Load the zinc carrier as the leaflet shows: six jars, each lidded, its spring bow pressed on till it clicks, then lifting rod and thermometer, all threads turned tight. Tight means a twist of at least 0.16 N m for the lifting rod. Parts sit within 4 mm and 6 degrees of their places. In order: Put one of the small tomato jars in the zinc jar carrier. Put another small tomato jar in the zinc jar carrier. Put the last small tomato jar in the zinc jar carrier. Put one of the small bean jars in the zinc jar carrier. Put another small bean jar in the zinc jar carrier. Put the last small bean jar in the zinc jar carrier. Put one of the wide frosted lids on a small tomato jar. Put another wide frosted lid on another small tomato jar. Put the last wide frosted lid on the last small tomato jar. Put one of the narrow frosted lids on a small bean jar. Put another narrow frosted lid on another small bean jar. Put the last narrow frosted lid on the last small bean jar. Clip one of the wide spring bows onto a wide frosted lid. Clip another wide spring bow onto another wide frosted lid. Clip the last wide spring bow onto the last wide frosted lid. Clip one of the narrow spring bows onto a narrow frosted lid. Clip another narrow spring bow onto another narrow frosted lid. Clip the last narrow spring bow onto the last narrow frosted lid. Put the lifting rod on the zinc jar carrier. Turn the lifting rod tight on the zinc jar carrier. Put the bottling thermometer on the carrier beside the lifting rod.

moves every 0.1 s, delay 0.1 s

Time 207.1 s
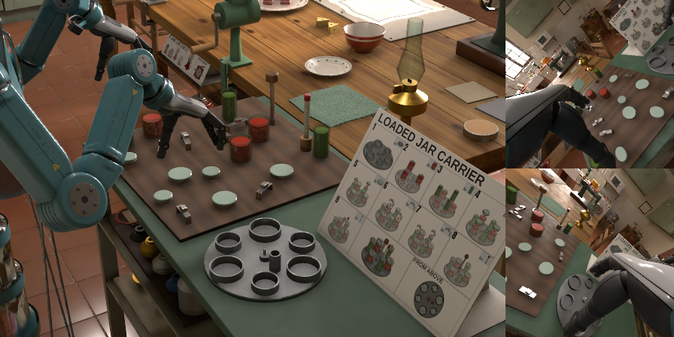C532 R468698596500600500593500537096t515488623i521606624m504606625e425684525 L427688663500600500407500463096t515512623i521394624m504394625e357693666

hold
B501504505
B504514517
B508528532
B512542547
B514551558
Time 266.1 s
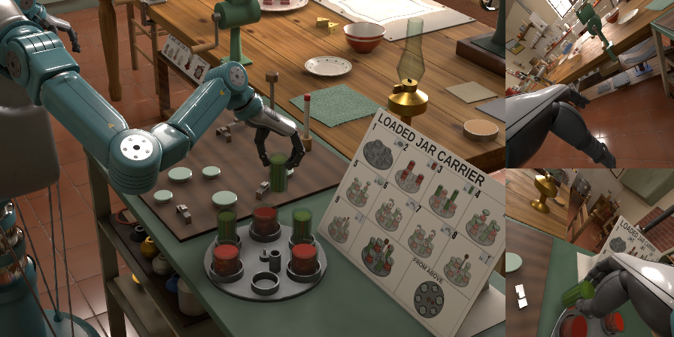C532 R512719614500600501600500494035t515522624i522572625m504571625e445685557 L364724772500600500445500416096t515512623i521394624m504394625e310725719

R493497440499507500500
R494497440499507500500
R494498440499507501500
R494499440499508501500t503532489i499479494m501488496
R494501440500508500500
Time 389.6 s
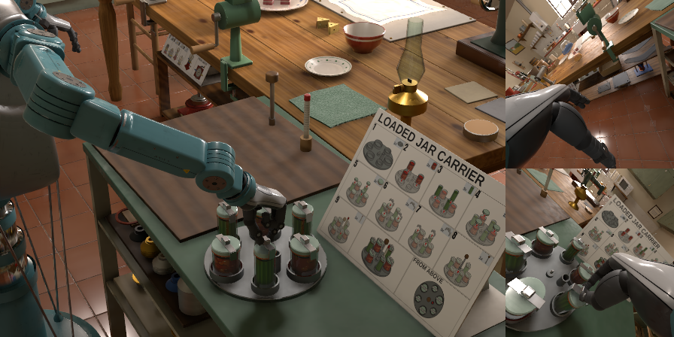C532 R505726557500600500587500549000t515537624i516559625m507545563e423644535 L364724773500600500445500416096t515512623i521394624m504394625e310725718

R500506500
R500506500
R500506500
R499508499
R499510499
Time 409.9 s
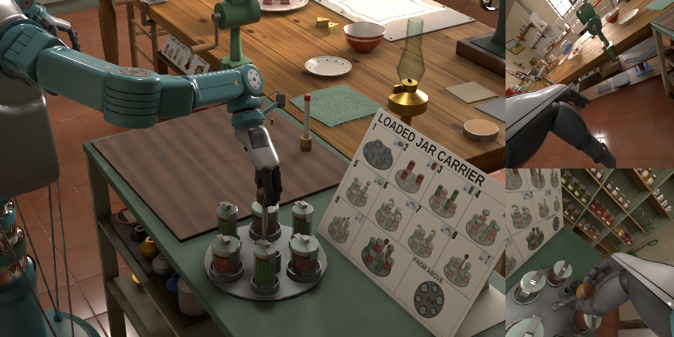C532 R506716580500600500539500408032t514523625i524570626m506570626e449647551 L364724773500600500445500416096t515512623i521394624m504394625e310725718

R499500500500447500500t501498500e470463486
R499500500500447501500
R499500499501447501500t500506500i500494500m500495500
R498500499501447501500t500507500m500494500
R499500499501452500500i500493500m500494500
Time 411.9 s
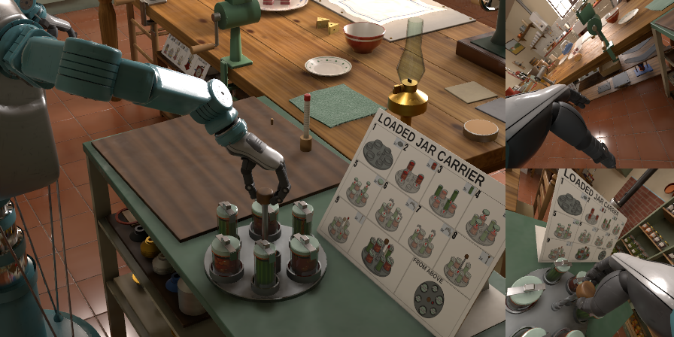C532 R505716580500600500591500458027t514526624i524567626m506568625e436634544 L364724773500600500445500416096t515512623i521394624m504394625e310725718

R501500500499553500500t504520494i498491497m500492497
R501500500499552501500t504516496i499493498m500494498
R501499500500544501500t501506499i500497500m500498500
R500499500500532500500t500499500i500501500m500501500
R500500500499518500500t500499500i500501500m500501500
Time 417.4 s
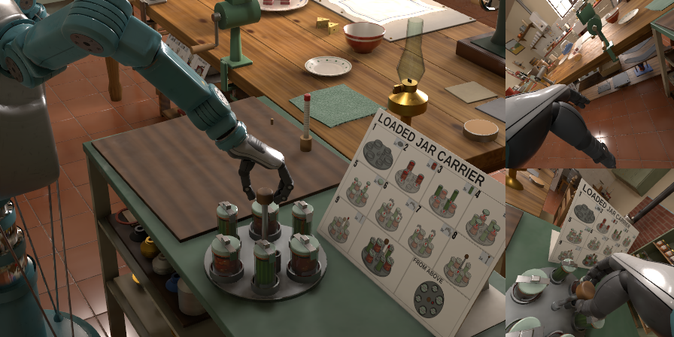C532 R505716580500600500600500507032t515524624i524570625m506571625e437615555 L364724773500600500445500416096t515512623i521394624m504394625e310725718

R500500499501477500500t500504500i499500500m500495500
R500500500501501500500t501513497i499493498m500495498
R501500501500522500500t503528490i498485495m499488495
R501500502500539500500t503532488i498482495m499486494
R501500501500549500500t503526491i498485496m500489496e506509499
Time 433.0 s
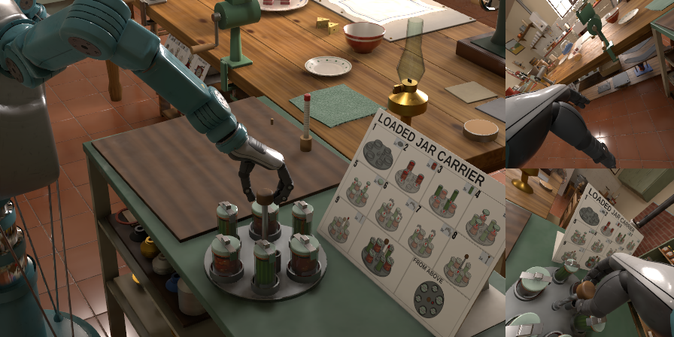C532 R505717580500600499600500505032t515523624i523570625m506571625e437616554 L364724773500600500445500416096t515512623i521394624m504394625e310725718

R500500500501479500500
R500500500t501509498i499494498m500495498
Rt502524492i498485496m500489495
R500500501500500500500t503530489i498482495m499486494
Rt502527490i498484495
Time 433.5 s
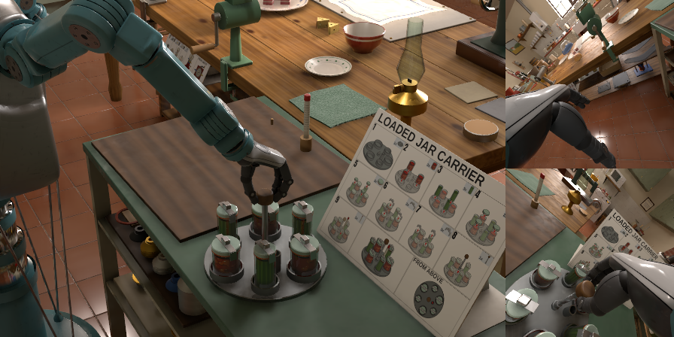C532 R505717579500600500592500538025t515527624i524568625m506567625e439615556 L364724773500600500445500416096t515512623i521394624m504394625e310725718

Ri498483495
Rt502525491i498484495
Rt502523492i499485496m500489496
R501499501t502521493i499486496m500490496
Rt502519494i499487497m501491497
Rt502518495i498489497
Rm500492497
Rt502517496i498491498m500493498
R500500501500503500500t501515496m500494498
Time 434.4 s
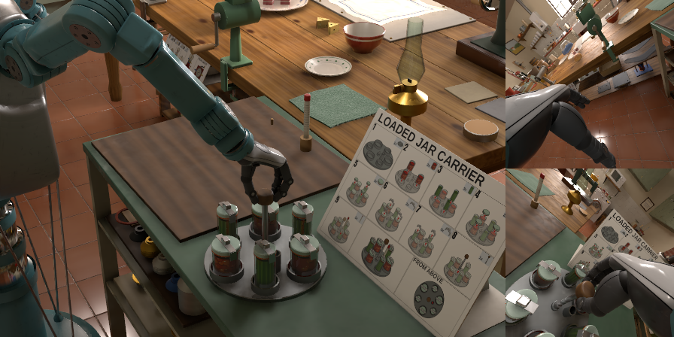C532 R506717579500600500592500538026t515526624i524567625m506566625e439615556 L364724772500600500445500416096t515512623i521394624m504394625e310725718

R500500501500512500500
R500500501500524500500i499492498
R500500501500538500500t503515496e497507493
R500500501500548500500
R500500501500552500500t504515496e512515500
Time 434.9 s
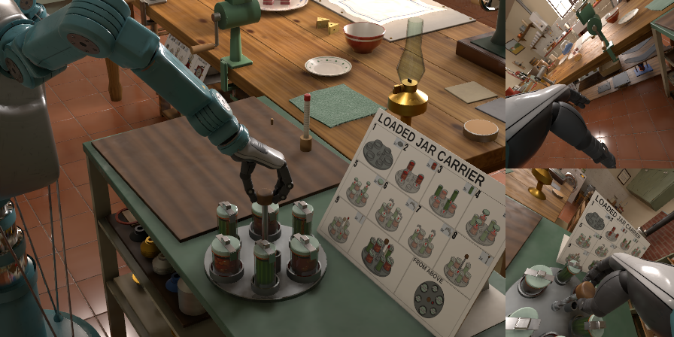C532 R506717580500600500600500498026t513526624i524567625m507567625e437616554 L364724772500600500445500416096t515512623i521394624m504394625e310725718

R501500501500553500500
R501500501500553500500t505517496
R501500501500553500500
R502500502499553500500
R502500502499550500500t504511498i499495499m500495499
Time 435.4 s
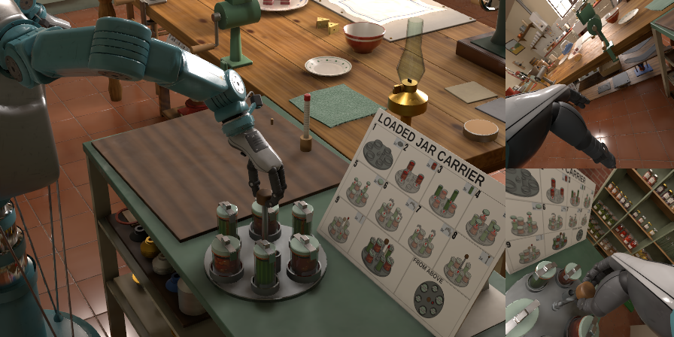C532 R506717580500600501558501418026t513526624i524567625m506567625e446629555 L364724772500600500445500416096t515512623i521394624m504394625e310725718

R501500501500541500500t501502500i500499500m500498500
R501500500500526500500t500498500i500501500m500499500
R500500500500502500500t500498500i500501500m500500499
R500501501500480500500t500497500i500502500m500501499
R499500500500463499500t500497500i500502500m500501499
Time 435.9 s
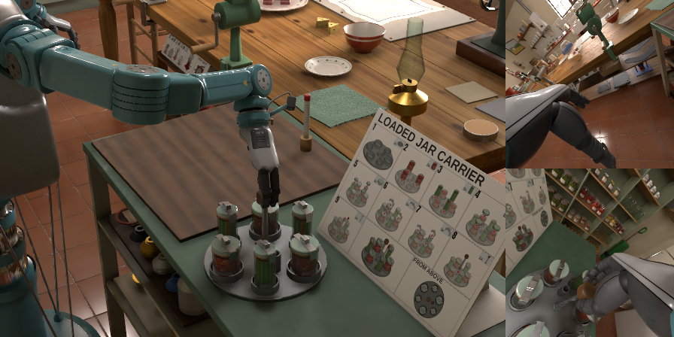C532 R506717580500600500526500403031t512524624i524569626m507570626e452643556 L364724773500600500445500416096t515512623i521394624m504394625e310725718

R499500500500453500500t501496500i500505500m500504500
R499499499500449500500t502497500m500504500
R499499499500448500500m500503500
R499499499501448500500m500501500e477467498
R499500499501447500500t501505501i500494500m500495500
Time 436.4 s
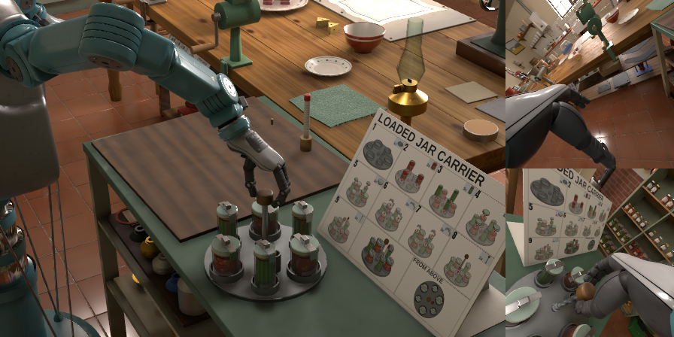C532 R506717580500600500587500451039t514520624i524573626m507574625e443623555 L364724773500600500445500416096t515512623i521394624m504394625e310725718

R500500500500447500500t501505500
R500500500500451500500t501505500i500494500m500495500
R501500499500460500500m500499499
R501500499501475500500t501513497i499493498m500494498
R500500500501498500500t502526492i498486496m499488496
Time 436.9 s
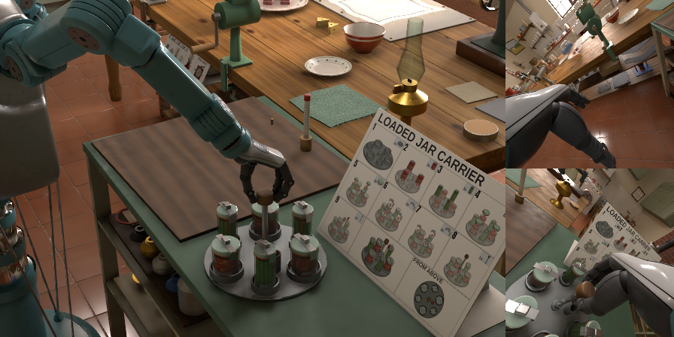C532 R505717580500600499595500531029t515525624i524568626m506569625e438615555 L364724773500600500445500416096t515512623i521394624m504394625e310725718

R501500501500520500500t503533487i497483494m499485494
R501500501500538500500t503530489m499487495e499506495
R501500501500548500500t503528490i497484495
R501500500500552500500t503526491i498486496m500489496
R501500500500553500500t502523493i498488497m500491497
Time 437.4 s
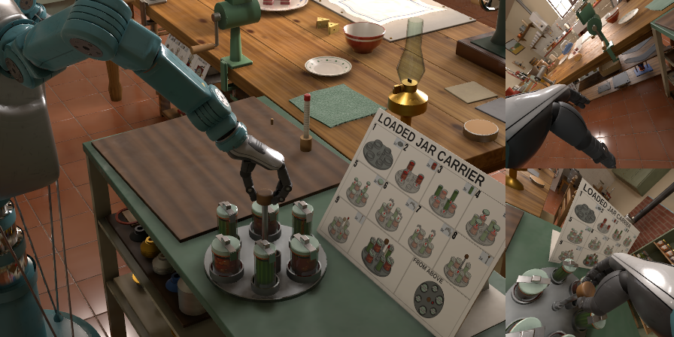C532 R505717580500600500598500479025t515527624i524567625m506567624e438617554 L364724773500600500445500416096t515512623i521394624m504394625e310725718

R501500500500553500500t502519495i499490498m500493498e523528504
R501500501500553500500t502515496i499491498m500494498
R502500501499553500500t502512497i499493498m500495499
R501500501499549500500t502508498i499496499m500497499
R501500501500540500500t501502500i500499500m500499500
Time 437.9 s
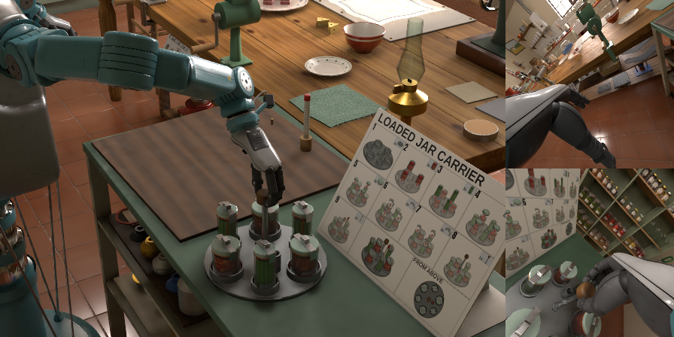C532 R506717580500600500541500409026t513526624i524567626m506568625e449634555 L364724773500600500445500416096t515512623i521394624m504394625e310725718

R500500500500526500500t501499500i500501500m500500499
R500500500500503500500t501498500i500501500m500500499
R500501500500480499500t501498500i500502500m500501500
R500500500500462499500t500498500i500502500m500502500
R499500500500453500500t500494500i500506500m500506500
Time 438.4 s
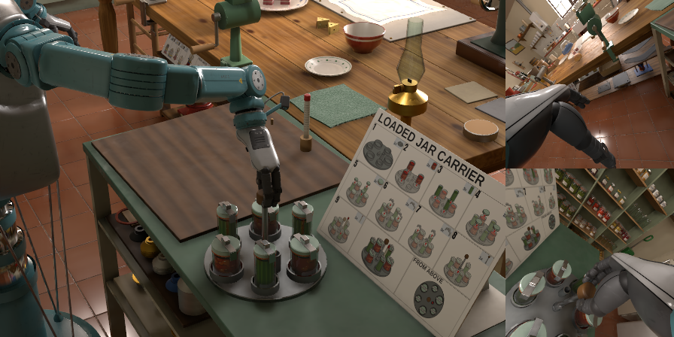C532 R506717580501600500532499405031t514524624i525569626m506570625e452643556 L364724773500600500445500416096t515512623i521394624m504394625e310725718

R499500499500449501500t501495500
R499500499501448501500t501497500i499503499m501503500
R499499500501447500500m501499500
R499499500501447500500t501505500i500494499m500497500
R500500500500448500500t500506500i500496500m500496500
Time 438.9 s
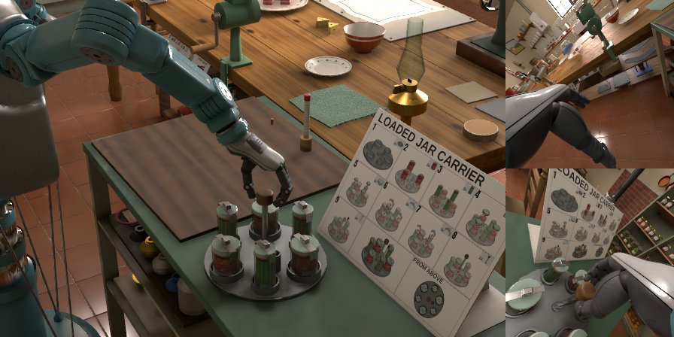C532 R505717580500600500595500469040t515519624i524574625m507574625e441620554 L364724773500600500445500416096t515512623i521394624m504394625e310725718

R501500499500451500500t500505500i500496500m500496500
R501499499500460500500t500504500i500496500m500496500
R500499499501475500500t500499500m500496500
R500500501501498500500t500501500i500499500m500498500
R501500501500520500500t502520494i498492497m500492497e498503496
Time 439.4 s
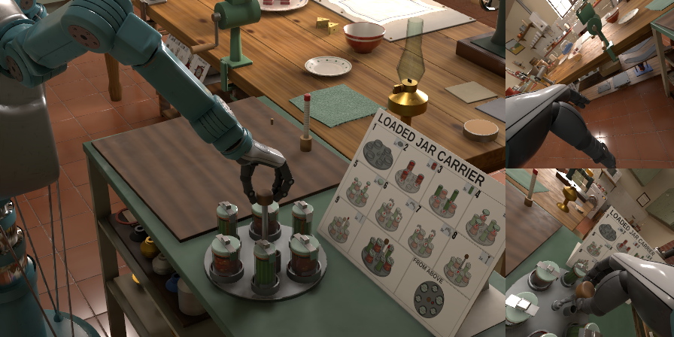C532 R505717580500600500595500531030t515524624i524568625m506569625e438615556 L364724773500600500445500416096t515512623i521394624m504394625e310725718

R501500501500538500500t504536486i497484495m499485494e499507494
R501500501500548500500t505540482i497481493m499482492
R501500500500552499500t505537484i498481494m499483493e512516500
R502500500500553499500t504535485i498482494
R502500500500553500500t504533487i498484495m500485494
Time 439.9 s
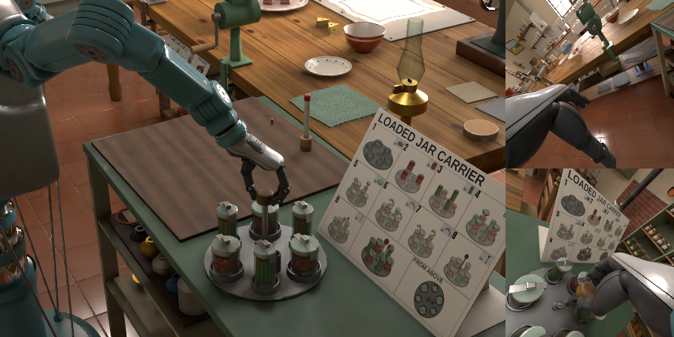C532 R505717580500600500592500461025t515528624i524567625m506567624e440619554 L364724773500600500445500416096t515512623i521394624m504394625e310725718

R502500500500553500500t504528490i498487497m500488496
R502500500500553500500t503523493i498490498m500491497
R502500501499550500500t502514496i499494498m500494498
R501500501500540500500t501503499i500498499m500498499
R500500500500528500500t501499500i500500499m500500499
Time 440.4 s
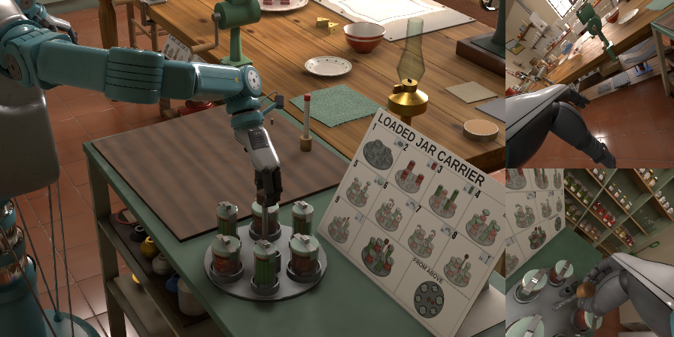C532 R506717580500600500521500402027t513527624i524568625m506569625e452646555 L364724772500600500445500416096t515512623i521394624m504394625e310725719

R500500499500515500500t501499500i500501500m500500499
Rt501498500i500501500m500501500
Rt501498500i500502500m500501500
Rt501493500i500506500m500505500
Rt501494500i500506500m500505500
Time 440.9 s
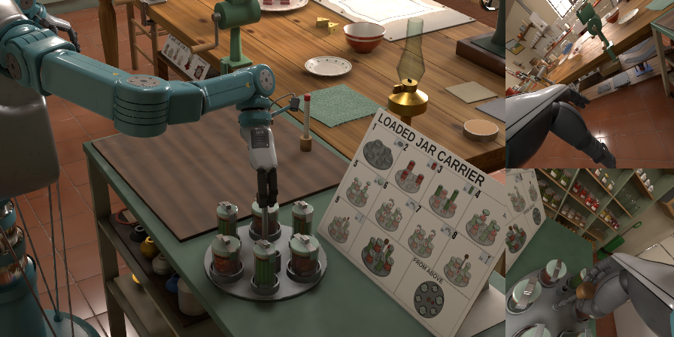C532 R506717580500600500508500400032t514524624i524570625m506571625e453655555 L364724773500600500445500416096t515512623i521394624m504394625e310725719

Rt501497500i500503500
Rm500500501
R500501499
hold
hold
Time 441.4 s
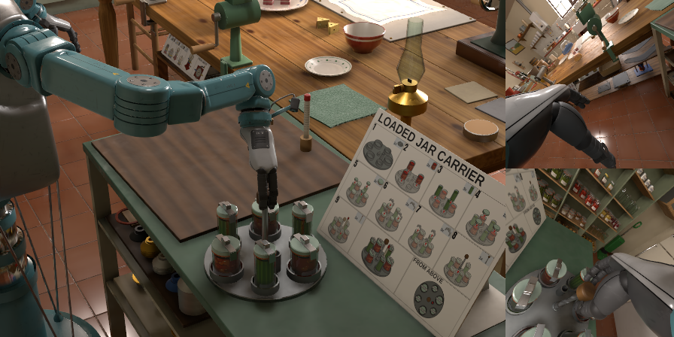C532 R506717580500600500508500400040t515520624i524574625m506574626e453654555 L364724773500600500445500416096t515512623i521394624m504394625e310725719

hold
R500500501500490500500
R500500501500478500500
R499499500500464500500
R499499499500454500500
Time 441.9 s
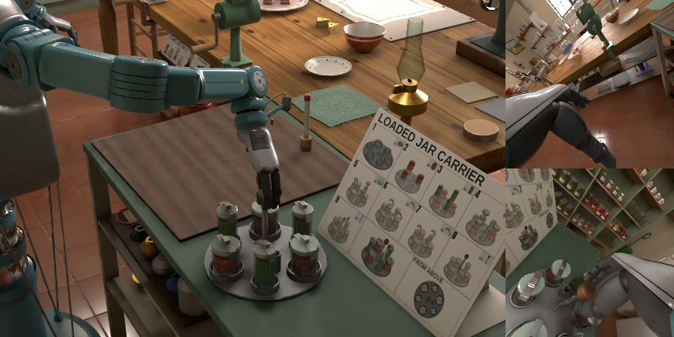C532 R506717580500600500529500404039t515520624i524574625m506574626e452645556 L364724773500600500445500416096t515512623i521394624m504394625e310725719

R499499499500449500500
R499499500501448500500
R499499500501447500500e477466498
R499500500501447500500t500502501i500499501m500497500
R500500500500447500500t500504501i500496501m500495500
